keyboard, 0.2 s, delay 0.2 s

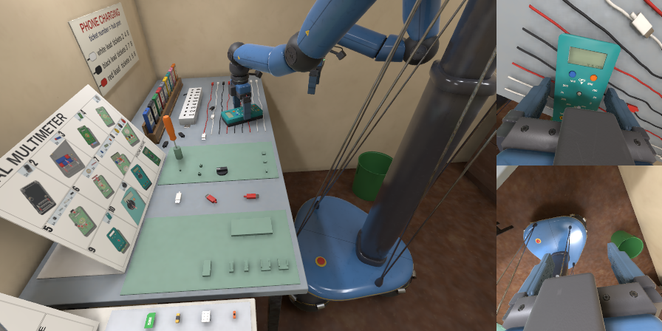R 255 410 974, 0 100 0, 36 0 93, 94. L -46 476 907, 0 100 0, -42 0 91, 94. Base. Camera 509, -3 65 76, 100 4 0

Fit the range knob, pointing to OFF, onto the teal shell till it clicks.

L> r1 x28
